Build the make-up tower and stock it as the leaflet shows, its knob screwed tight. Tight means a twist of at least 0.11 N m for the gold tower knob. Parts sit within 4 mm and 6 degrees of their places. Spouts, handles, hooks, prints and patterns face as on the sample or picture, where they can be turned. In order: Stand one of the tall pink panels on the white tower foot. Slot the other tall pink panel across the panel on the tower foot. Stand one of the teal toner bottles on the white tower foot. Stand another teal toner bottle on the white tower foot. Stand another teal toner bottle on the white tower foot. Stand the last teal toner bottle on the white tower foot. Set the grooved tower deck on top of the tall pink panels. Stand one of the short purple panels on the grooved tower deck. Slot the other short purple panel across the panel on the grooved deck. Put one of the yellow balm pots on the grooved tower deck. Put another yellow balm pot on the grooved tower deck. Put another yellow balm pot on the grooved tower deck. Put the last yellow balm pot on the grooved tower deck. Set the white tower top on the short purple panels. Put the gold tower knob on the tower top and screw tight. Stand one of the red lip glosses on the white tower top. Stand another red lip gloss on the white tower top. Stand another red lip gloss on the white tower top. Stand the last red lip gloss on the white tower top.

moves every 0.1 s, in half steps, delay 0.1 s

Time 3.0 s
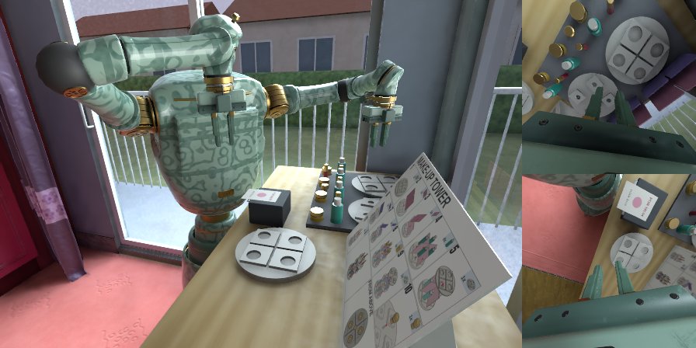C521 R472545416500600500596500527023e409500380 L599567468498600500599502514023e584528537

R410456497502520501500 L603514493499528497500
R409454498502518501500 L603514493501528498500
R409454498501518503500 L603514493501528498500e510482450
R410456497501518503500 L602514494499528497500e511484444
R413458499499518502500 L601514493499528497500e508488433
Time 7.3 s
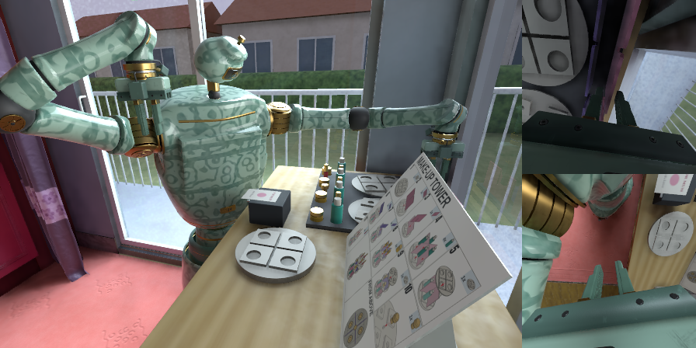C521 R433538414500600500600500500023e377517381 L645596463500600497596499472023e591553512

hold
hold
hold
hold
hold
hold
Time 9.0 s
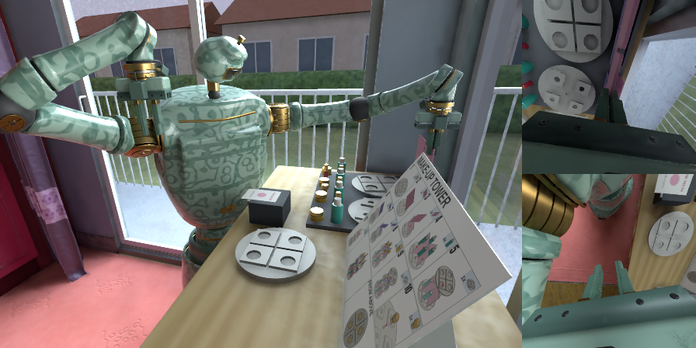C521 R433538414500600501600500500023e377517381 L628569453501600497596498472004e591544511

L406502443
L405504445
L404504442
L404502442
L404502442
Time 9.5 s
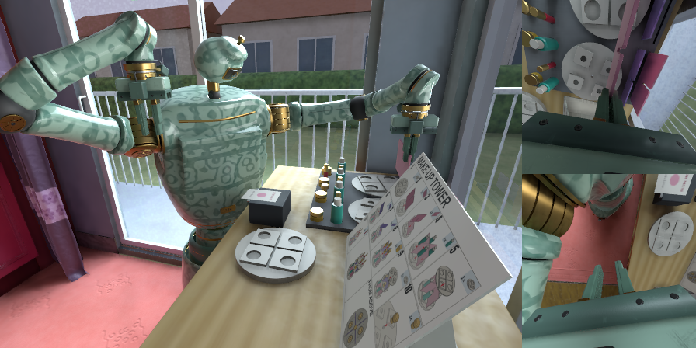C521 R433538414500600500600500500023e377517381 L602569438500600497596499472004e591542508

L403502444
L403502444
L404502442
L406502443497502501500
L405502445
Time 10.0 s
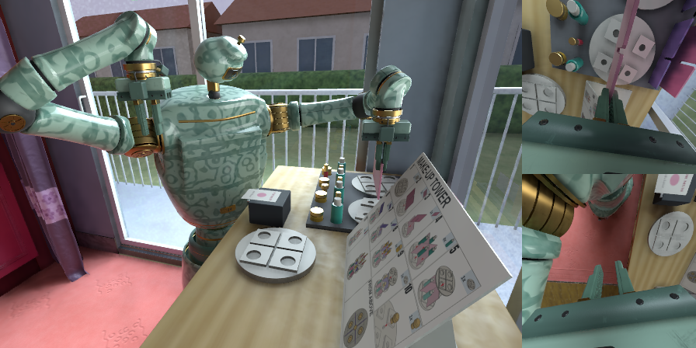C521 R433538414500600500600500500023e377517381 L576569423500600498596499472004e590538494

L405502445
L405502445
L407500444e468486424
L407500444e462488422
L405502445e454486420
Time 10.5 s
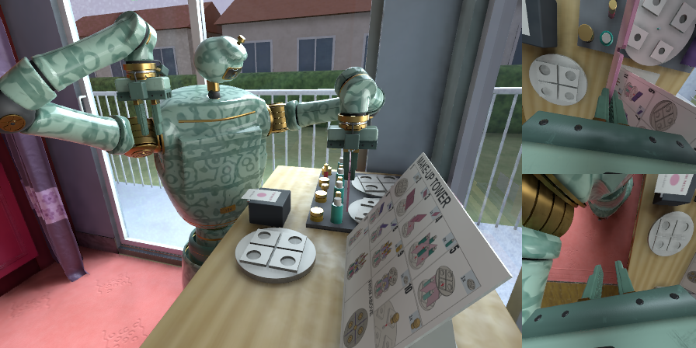C521 R433538414500600500600500500023e377517381 L550569408500600498596499471004e583534474

L405502445
L406500446
L406500446
L405502445
L406504443
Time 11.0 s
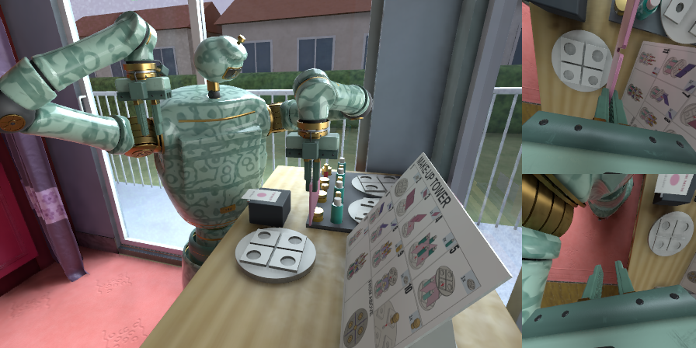C521 R433538414500600500600500500023e377517381 L522569391500600498596499471004e564530449

L411516446e425512438
L415534451e428528445
L432560461e443536458
L453582473
L474576485499502502500
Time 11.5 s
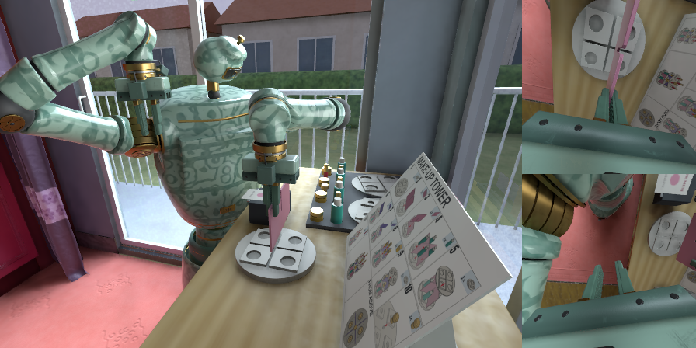C521 R432538414500600500600500500023e377517381 L502578380501600498596499471004e549535437

L490556494
L497532501
L501512503
hold
hold
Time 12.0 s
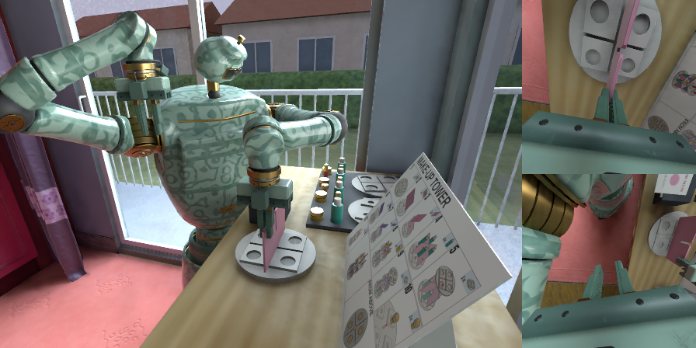C521 R433538414500600500600500500023e377517381 L500589378500600497596500471004e547543435

hold
L499502502
hold
L499504502
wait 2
L499500506
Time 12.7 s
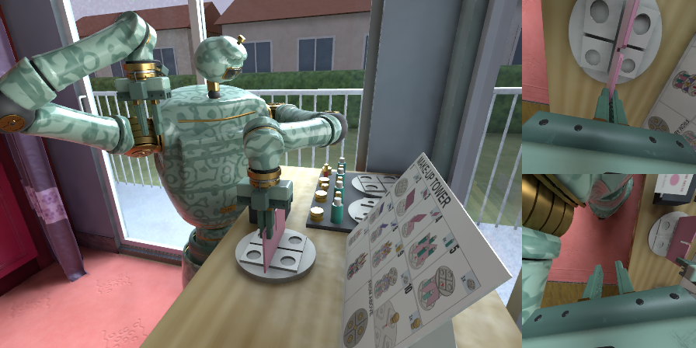C521 R433538414500600501600500500023e377517381 L500589378500600498596500471004e547543435

L499500513
L498502515504500500500
L497502512506500501500
hold
L500500504
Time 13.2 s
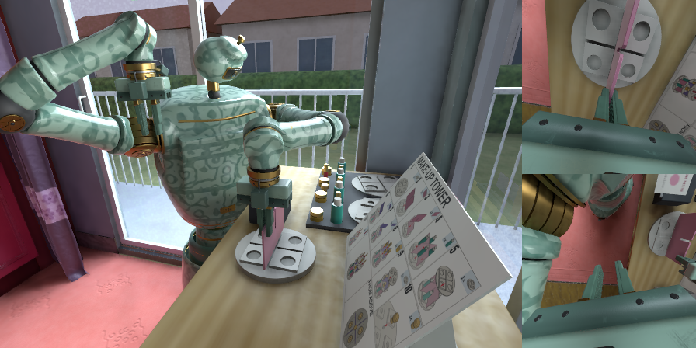C521 R433538414500600501600500500023e377517381 L499589381499600500596501471004e548543436

hold
hold
L499506502
L501510503
L501512503
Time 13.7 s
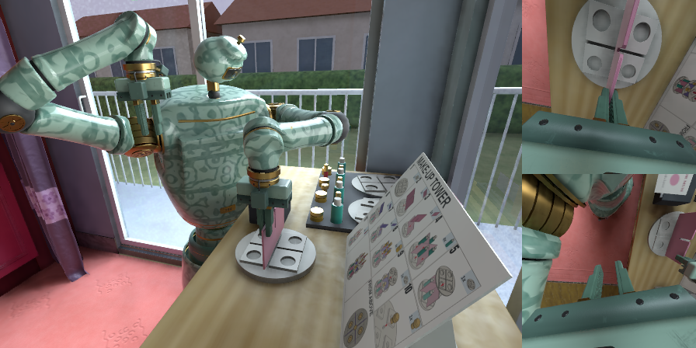C521 R433538414500600501600500500023e377517381 L499590381499600500596501471004e548543436

L500512500
L500514500
L499516502
L501516503
L501516503
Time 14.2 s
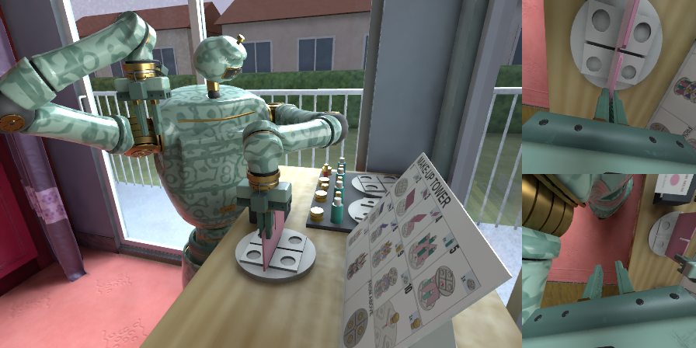C521 R432538414500600501600500500023e377517381 L499591381500600501596500471004e547544435

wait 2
L501510503
L501504503
L501496503
L501492503
L500492500
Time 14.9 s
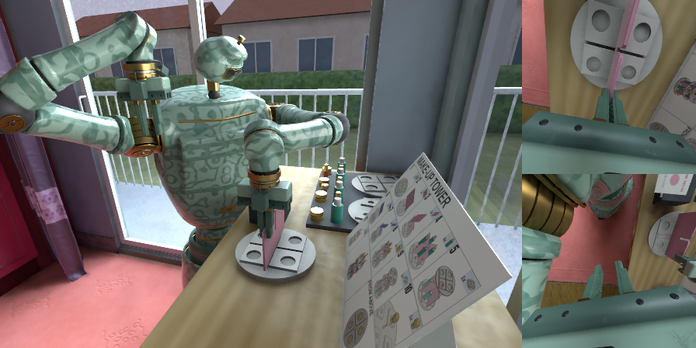C521 R433538414500600501600500500023e377517381 L500590382499600500596501471004e548544436

hold
hold
hold
L500504500
L500508500
L500510500
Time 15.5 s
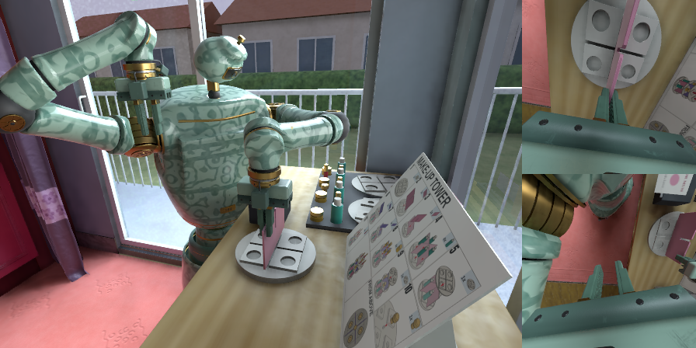C521 R433538414500600500600500500023e377517381 L500590381499600500596501471004e548543436

L500512500
L499512502
L499512502
L499508502
hold
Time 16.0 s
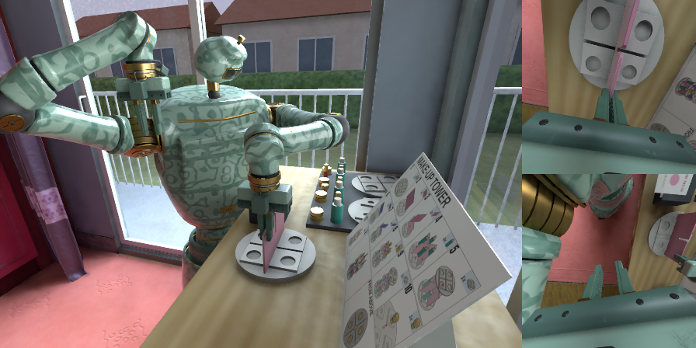C521 R433538414500600501600500500023e377517381 L500593381499600500596501471004e548545436

hold
L500504500502500501513
hold
L499504502
hold
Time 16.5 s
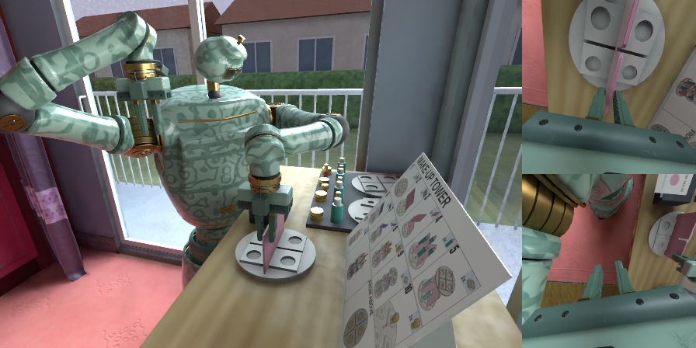C521 R433538414500600501600500500023e377517381 L500593381499600501596501471017e548545436

L499498502
L500486500
L502470501
L508448509
L520434521500500500506
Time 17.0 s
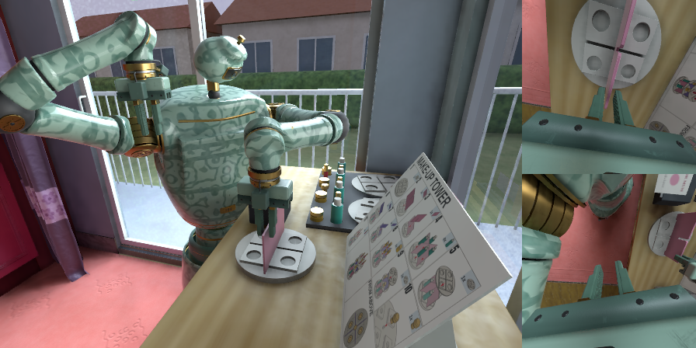C521 R433538414500600501600500500023e377517381 L500588381499600501596501471017e548543436

L545456542
L570488563
L580502574500500500500e586502563
R501502503 L581506576e582508570
L581508576e573504574
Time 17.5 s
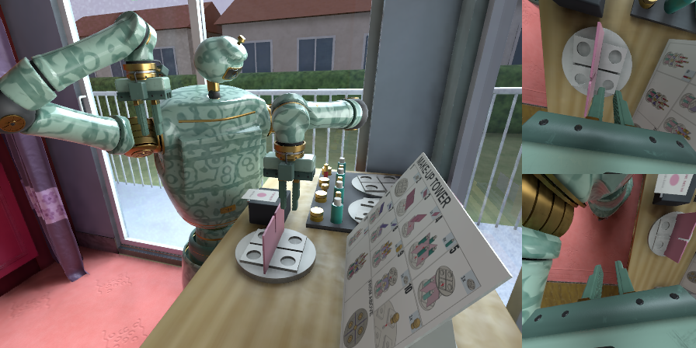C521 R433538414500600501600500500023e377517381 L518580398499600500596501470023e568537451

L581506576e567504580
L582508577
L584508574
L586508570
L588508567
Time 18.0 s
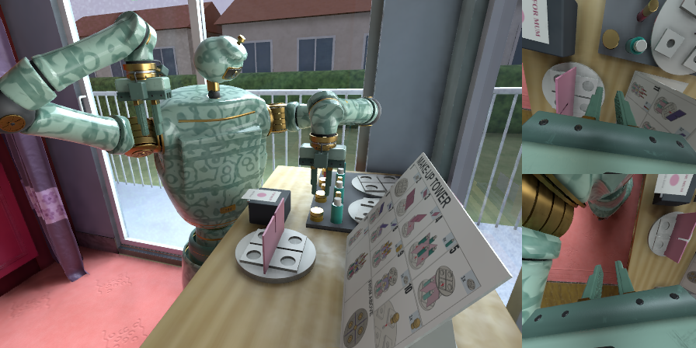C521 R433538414500600501600500500023e377517381 L541582418499600500595501470023e585540476

L594508561503498499500
L598508554
L601508544
L604508537502500497500
L608508530
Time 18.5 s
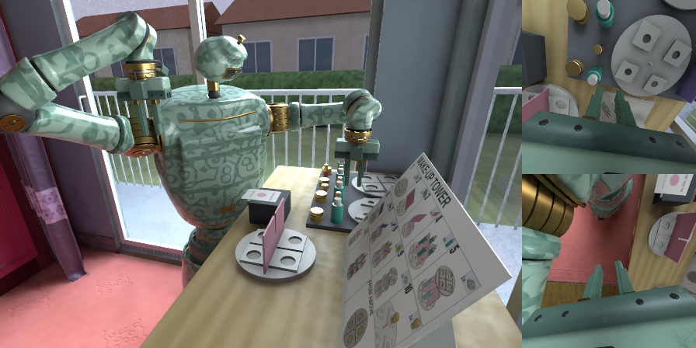C521 R433538414500600501600500500023e377517381 L568583431499600500596501471023e591543499

L610508522
L612508514
L611508508
L608508505e500514496
L611508504501498498500
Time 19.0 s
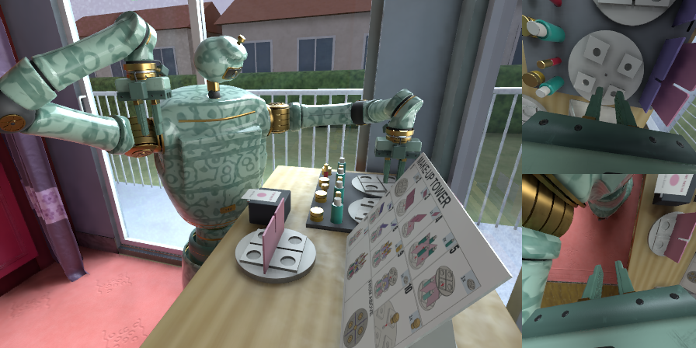C521 R433538414500600500600500500023e377517381 L596584434499600500596501471023e591546505

L611508504
L611508504
L607508502
L600508502
L577508503
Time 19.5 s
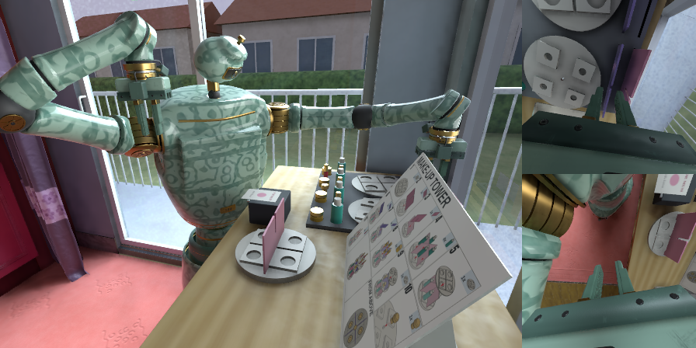C521 R433538414500600500600500500023e377517381 L629585434498600499596501472023e590548494

L547506502502500497500
L522502501
L507502500
hold
hold
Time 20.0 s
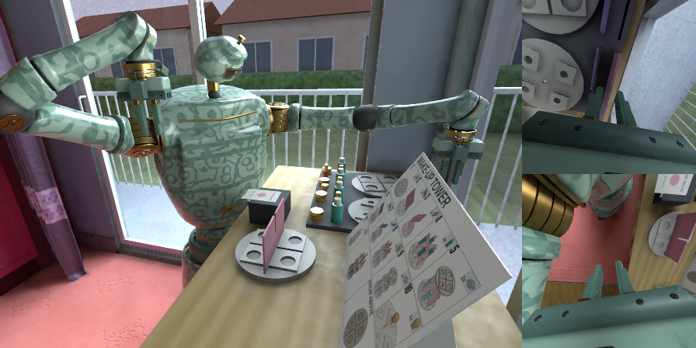C521 R433538414500600500600500500023e377517381 L635586434500600500596500472023e589548489

hold
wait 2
Le500482504
Le500472507
L499500502e500474507
Le500474504
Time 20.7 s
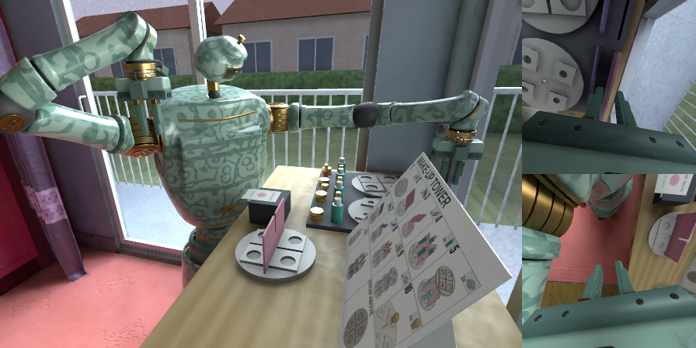C521 R433538414500600501600500500023e377517381 L635586434500600500596500472023e590544490

Le498474503
Le497474501
L498502499e496474500
L498502499499502502500e496476500
Le497480498
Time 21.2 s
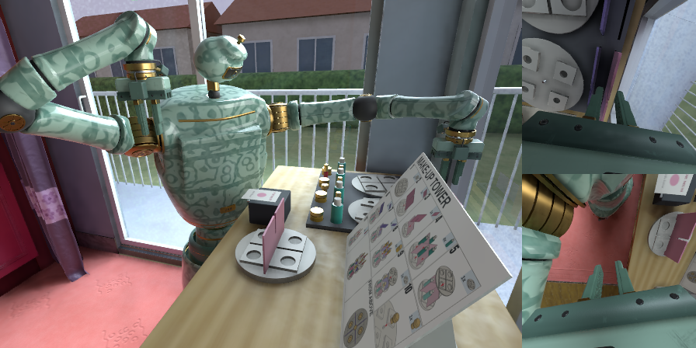C521 R433538414500600500600500500023e377517381 L635586434500600500596500472023e589537490

L499500502500500500500
L499500502
hold
hold
L500510496497500501500
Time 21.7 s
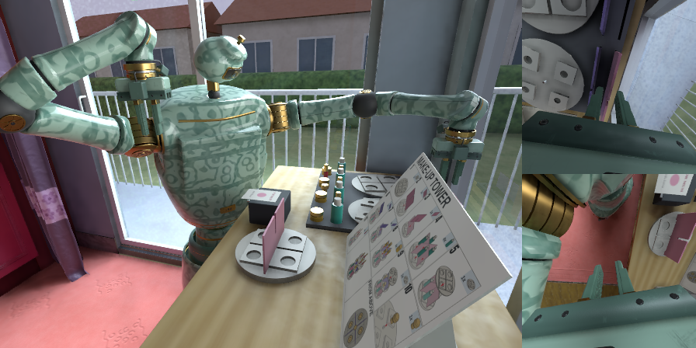C521 R433538414500600500600500500023e377517381 L635586434500600500596500472023e589536490

L501520491496500500500
L501532494
R502502501502500501500 L501542498
R515504497507502500500 L500538500
R532506493514504496500 L500528500500500500477
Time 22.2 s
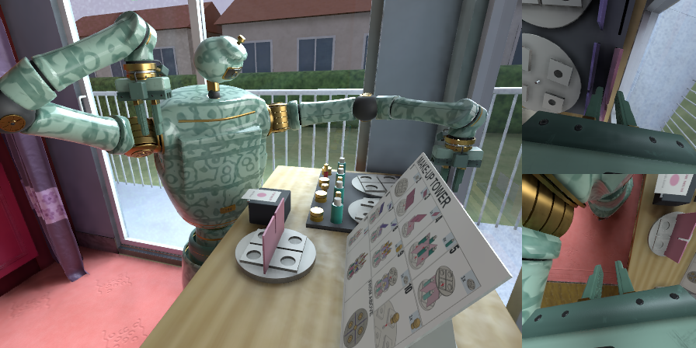C521 R433538414500600502600501500023e378517380 L635593433500600498596500472023e589540490

R547506490522504494500 L500514500
R559506490530506492500 L499502502
R565506487534506489500 L499490502
R565506487534506489500 L500474500
R564506489534506489500 L498446499497500501500
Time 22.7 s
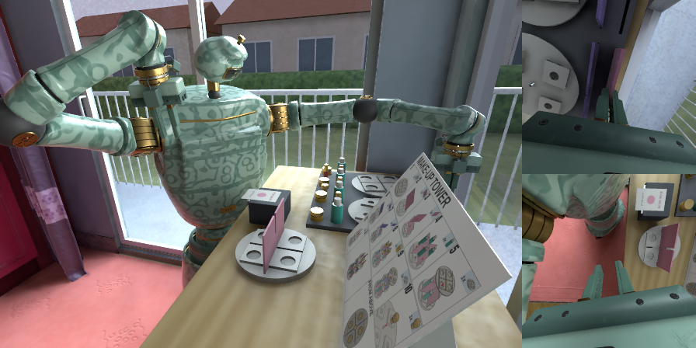C521 R449539411507596527600495494023e387526373 L636594433500600498596500472004e589540490

R564504489534508489500 L496422500494502503500
R564504486534508489500 L492408498484502507500
R564502486534506489500 L488400493476504509500
R565502487534506489500 L478400490472506512500
R565502487534508489500e522518494 L470402488471506514500e494462515
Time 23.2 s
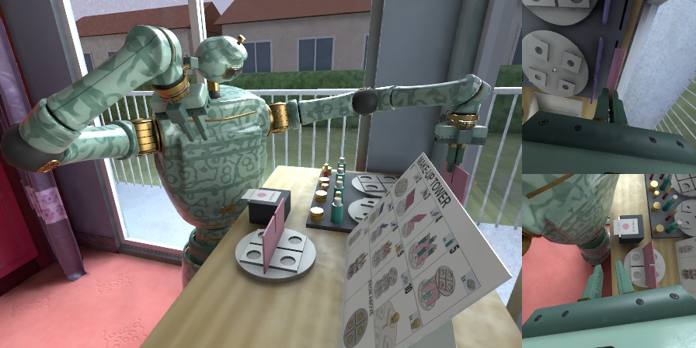C521 R467540407517581556598490485023e398537369 L633570432494599484595501469004e588531493

R564502486534508489500e536534493 L461406484472504512500e493464519
R564500486534506489500 L448410482472504512500e497470526
R566502482534506489500 L439420478471506514500
R566500482534508489500 L428428477471506514500
R564498486534508489500 L417434475471506514500
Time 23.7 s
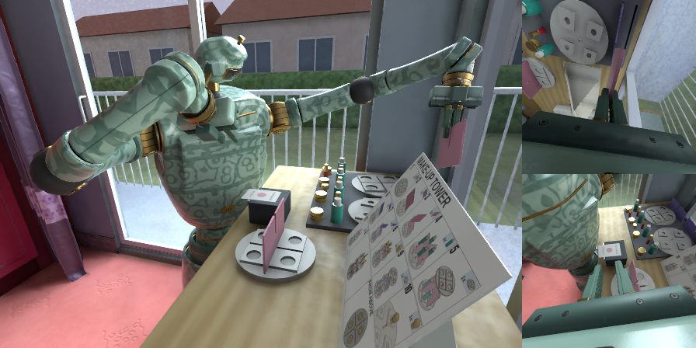C521 R485540402528556578596488475023e409548367 L620545427481590460593503463004e588525502

R564498486534508489500 L409446473473506515500
R564500481534508489500 L404460470473506515500
R564500481534506489500 L400468470471506514500
R564498481534506489500 L399478472471506514500
R564498481536508490500 L397484471471506514500e501516535
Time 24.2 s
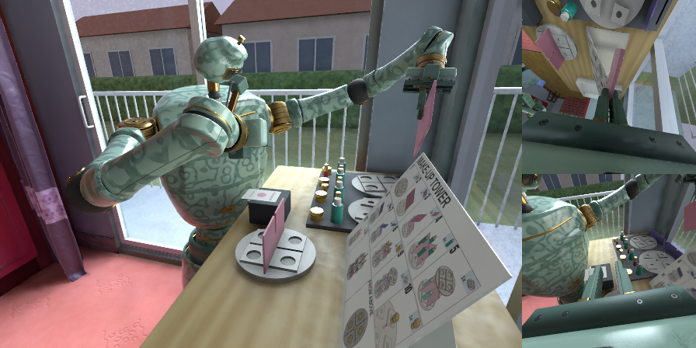C521 R502539397536528589593489466023e420556369 L597533420470576442591504458004e588528511

R565498480536508490500 L397490471471506514500
R564498481533508491500 L394492471471506514500
R565498480533508491500 L397494471471506514500
R564496477534508489500 L399492472471506514500
R561496478534508489500 L399492474472506512500
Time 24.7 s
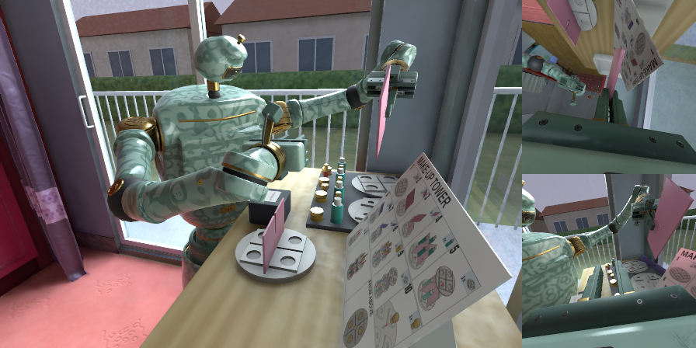C521 R520538391543495590590494456023e435564374 L569529412458554427588503453004e589533518

R560496479534506489500 L406494476475504511500
R552498482528506491500 L429496482481504510500e499498497
R537498487519506495500 L456498488487504506500
R517498494511502497500 L477500496492502502500
hold
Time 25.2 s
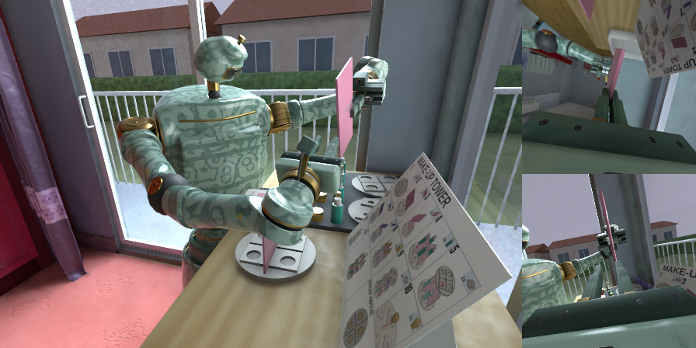C521 R535537385547466582587500450023e451564383 L547527407451534420586502449004e589535518

L499502502499500502500
hold
R500502500
hold
R503498506
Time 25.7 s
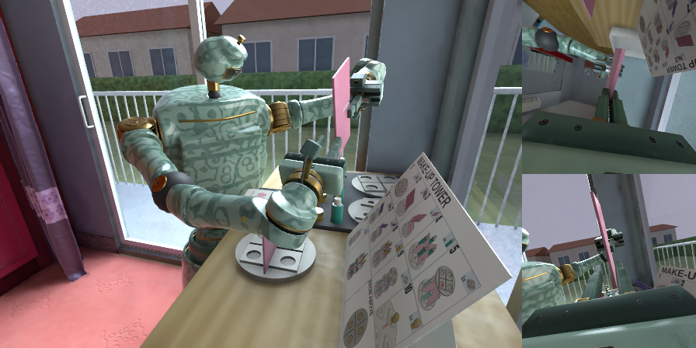C521 R536537385547465581587501450023e452564383 L547527407451533419586502449004e589535518

R507492516
R515486530
R523480541
R523480543
R519486536500502500500
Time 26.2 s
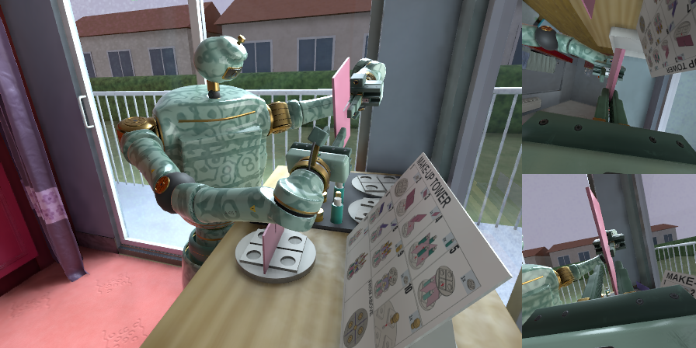C521 R541533393546465581587501451023e453565384 L547527407451533419586502449004e589535518

R511494520
hold
R499500502
R499500502500500500477
hold
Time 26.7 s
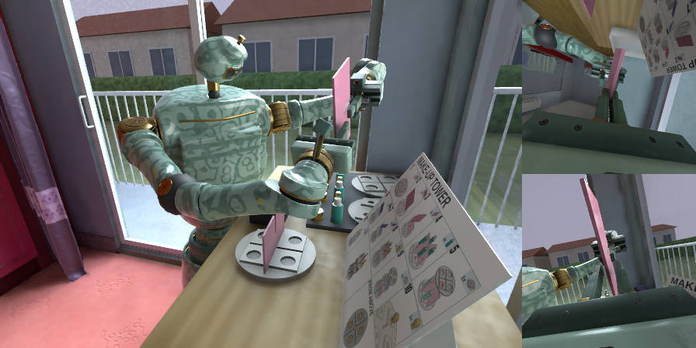C521 R542532396547465581587501450022e454566385 L547527407451533419586502449004e589535518

hold
hold
L497502501500500500523
hold
hold
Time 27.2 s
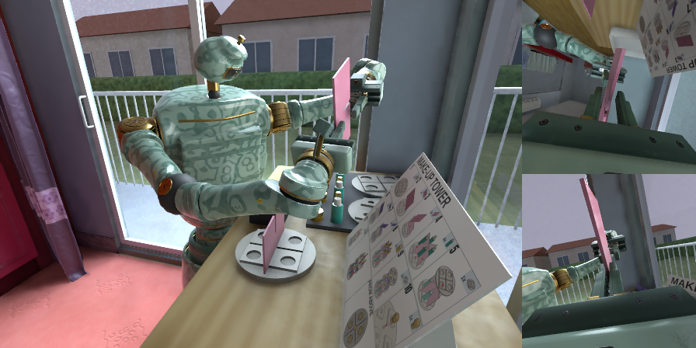C521 R542532396547465581587501450004e454566385 L547527407451533419586502449027e589535518

hold
R497502498 L501500503
R491506488 L506496513
R486512480499500502500 L515494527501500498500
R485514478495506513500 L531506543511500493500
R484516479492510523500 L545526551524500486510
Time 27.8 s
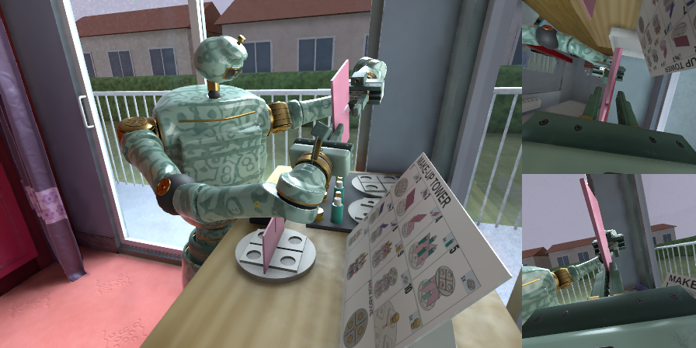C521 R540534393549467581586502449004e451566383 L550527411452535420586502449027e589536522

R481520485489514528500 L546550545530502480500
R480522491488514530500 L547568534533502480500
R480522498489514531500 L549578528534502480500
R479520504489514531500 L548580530534502480500
R477520508487514531500 L549580531534500478500
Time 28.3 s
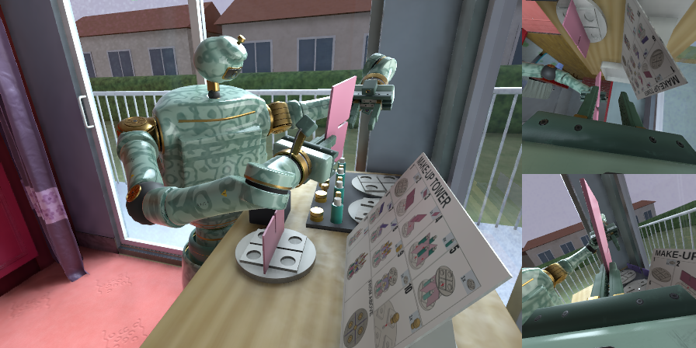C521 R536538390564489577577518439004e438567376 L562540420458561433585501448037e588537524

R477518508487514531500 L549580531534500478500
R479518509488514530500e477482487 L549578531533502480500e502492489
R478520510489514531500e457462482 L549576531533502480500
R477520512489514531500 L549574531533500480500
R476520509488514532500 L548574532534500478500
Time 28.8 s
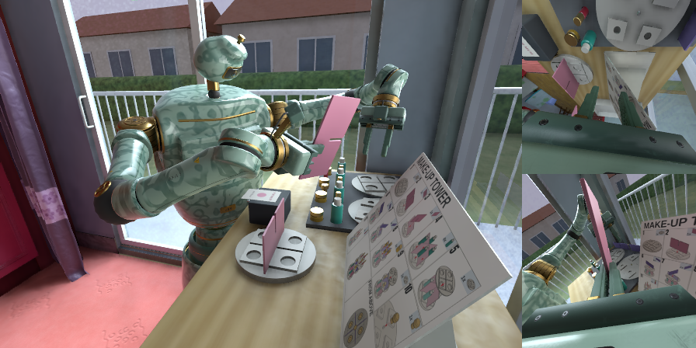C521 R531544392572519567560530426004e425561371 L576561428472585456585500447037e589537522

R477518508487514531500 L550574533534502478500
R476518509488514530500 L550572533533502480500
R474518508489514531500 L548572532533500480500
R474518508489514531500 L548568530530500480500
R474518508487514531500 L539554525523500483500
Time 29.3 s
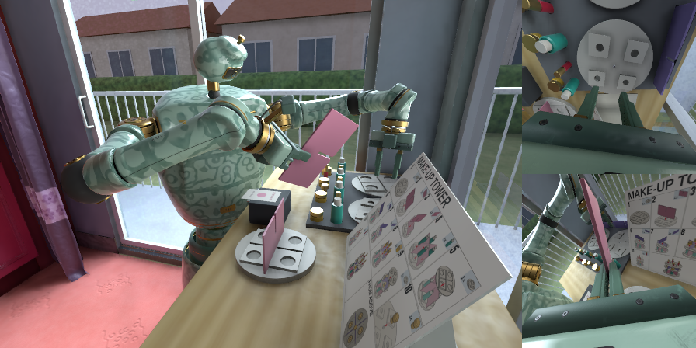C521 R523549395569551551536536414004e416545368 L591584437492599488584501446037e590539516

R474516508487514531500 L526538519518502489500
R472516509489514531500 L513518510510500494500
R472518509489516531500
R472516509487514531500
R472516509487514531500
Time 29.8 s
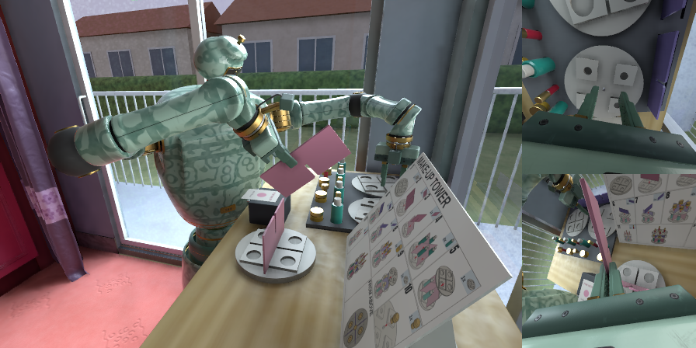C521 R516554397556575534512533406004e416532370 L596590440498600499584501446037e590539513

R472516509488514530500 L499502502
R472516509489514531500
R472516509488514532500
R472516509487514531500
R474518508488514530500
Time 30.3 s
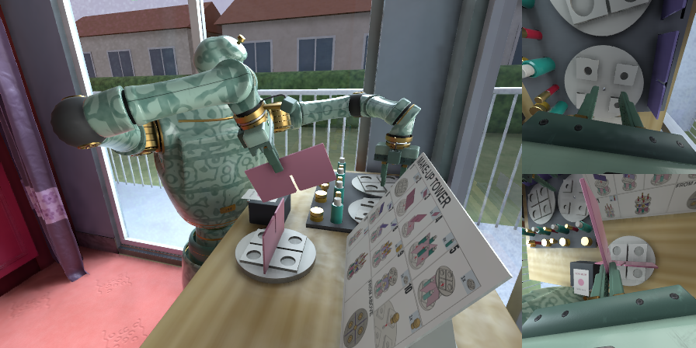C521 R508559399534593518490522403004e420519374 L596590441499600499584501446037e590539514

R476522505489514531500
R479526504488514532500
R483526502488514530500
R487522502490512526500
R491518499491510520500
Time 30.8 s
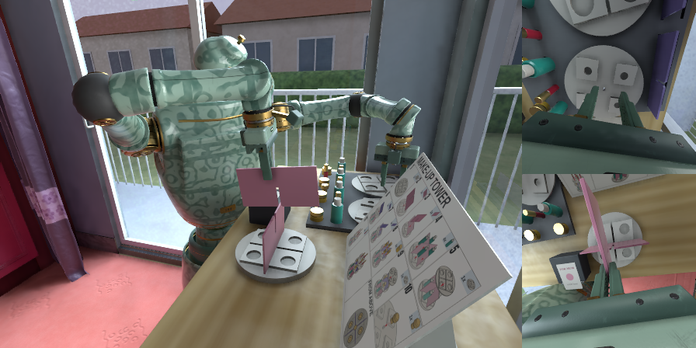C521 R503565400506600504473505404004e430512380 L596590441499600499584501446037e590539514

R496512500494506510500
hold
hold
hold
R499516502
